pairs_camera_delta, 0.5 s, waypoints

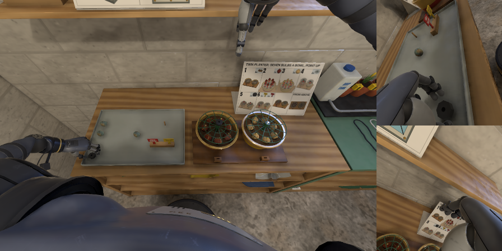R 141 -234 408, 0 53 85, 23 -83 52, 96, tips 15 -12 123, 21 106 124, 4 106 125, -13 107 122, -28 104 102. L -493 147 765, 0 53 85, -90 36 -23, 44, tips 15 -17 125, 23 -76 126, 6 -76 125, -10 -40 66, -22 -39 60. Base. Head 13 58. Camera 761, 0 -53 -85

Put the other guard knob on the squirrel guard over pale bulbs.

R: position x=+0 y=+0 z=+0 | L: position x=-1 y=+5 z=+9 rotation rx=+0.0 ry=+1.6 rz=+2.5 grip=-1 thumb thumb_x=+0 thumb_y=-1 thumb_z=+0 index index_x=+0 index_y=+1 index_z=+0 little little_x=+1 little_y=+0 little_z=-1 | base forward=+0 left=+0 turn_left=+0.0 | head pan=+0.8 tilt=-0.2
